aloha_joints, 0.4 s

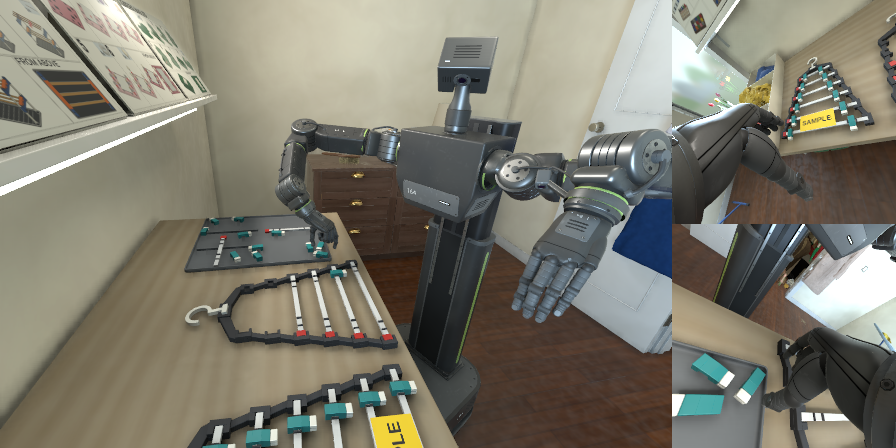R joints 99 56 -119 111 129 -64 -94, 372 -180 61, -1 2 -100, -64 76 2, 37, tips 12 5 105, 12 73 105, 5 37 62, -9 34 55, -18 33 50. L joints 27 103 -12 119 91 -65 28, 437 399 271, 0 0 -100, -100 0 0, 81, tips 13 10 103, 18 -89 104, 3 -90 105, -11 -90 102, -24 -88 86. Torso joints 690. Base. Camera 874 490 523, -57 -70 -42, -78 62 4
[0.478, 1.796, -0.214, 2.070, 1.591, -1.127, 0.490, 1.00, 0.013, 0.010, 0.103, 0.018, -0.089, 0.104, 0.003, -0.090, 0.105, -0.011, -0.090, 0.102, -0.024, -0.088, 0.086, 1.731, 0.978, -2.082, 1.933, 2.251, -1.117, -1.640, 0.46, 0.012, 0.005, 0.105, 0.012, 0.073, 0.105, 0.005, 0.037, 0.062, -0.009, 0.034, 0.055, -0.018, 0.033, 0.050, 0.690, 0.000, 0.000, 0.000]

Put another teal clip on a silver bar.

[0.475, 1.795, -0.214, 2.071, 1.588, -1.126, 0.492, 1.00, 0.013, 0.010, 0.103, 0.018, -0.089, 0.104, 0.003, -0.090, 0.105, -0.011, -0.090, 0.102, -0.024, -0.088, 0.086, 1.725, 1.045, -2.104, 1.942, 2.202, -1.090, -1.611, 0.46, 0.012, 0.005, 0.105, 0.012, 0.073, 0.105, 0.005, 0.037, 0.061, -0.009, 0.034, 0.055, -0.017, 0.033, 0.050, 0.691, 0.000, 0.000, 0.000]
